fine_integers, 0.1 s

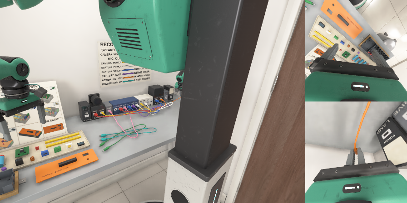R 460 -727 67, 19 -46 -87, 92 39 0, 10. L 368 341 212, 0 0 -100, -41 91 0, 110. Base. Camera -291 397 548, 64 -66 -39, -70 -71 5
45988,-72744,6650,14770,22372,-3948,1028,36780,34101,21217,-6529,30707,50,11000,0,0,0

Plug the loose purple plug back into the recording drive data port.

45634,-74099,6544,15889,21728,-4250,3,36772,34104,21218,-6530,30710,44,11000,7,0,-1
